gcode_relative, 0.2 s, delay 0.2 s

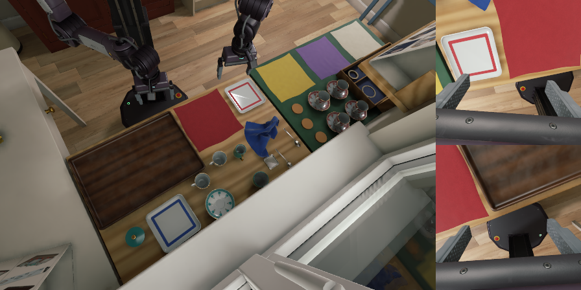R 373 48 163, 0 0 -100, 0 -100 0, 110. L 365 360 234, 0 0 -100, 0 -100 0, 110. Base. Camera 857 81 886, -31 20 -93, 26 96 12

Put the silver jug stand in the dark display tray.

T1 G91 G1 X-0.4 Y0.0 Z0.2
T2 G91 G1 X-0.5 Y0.0 Z0.2
M100 (base) 46.0 -18.9 3.4
